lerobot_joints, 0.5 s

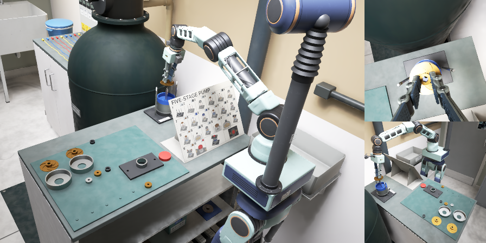R joints -6 56 -29 52 29 64 -19, 748 -70 224, 24 0 -97, 1 -100 0, 23. Torso joints 446. Base. Camera -464 913 974, 62 -57 -55, -64 -77 8
{"j1.pos": -6.4, "j2.pos": 56.0, "j3.pos": -29.3, "j4.pos": 52.4, "j5.pos": 29.0, "j6.pos": 63.6, "j7.pos": -19.1, "grip.pos": 17, "t1.pos": 446.1, "forward.pos": 0.0, "left.pos": 0.0, "turn_left.pos": 0.0}

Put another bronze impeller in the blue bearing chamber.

{"j1.pos": -6.6, "j2.pos": 57.7, "j3.pos": -28.8, "j4.pos": 54.1, "j5.pos": 29.5, "j6.pos": 60.6, "j7.pos": -18.1, "grip.pos": 9, "t1.pos": 446.1, "forward.pos": 0.0, "left.pos": 0.0, "turn_left.pos": 0.0}
